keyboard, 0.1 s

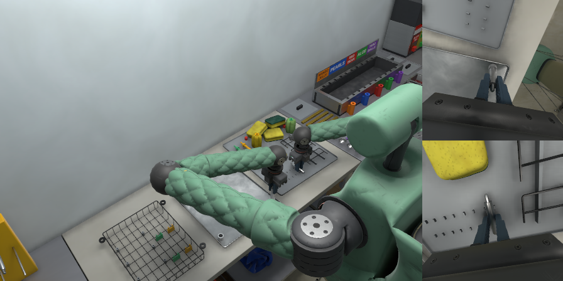R 351 1351 1312, 1 100 0, 81 -1 58, 15. L 197 1286 1121, -1 100 -1, 62 0 -78, 15. Base. Camera 2171, -4 66 75, 100 6 0

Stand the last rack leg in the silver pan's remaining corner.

R> a1 r13 i1 j1 x15 L> f4 x15
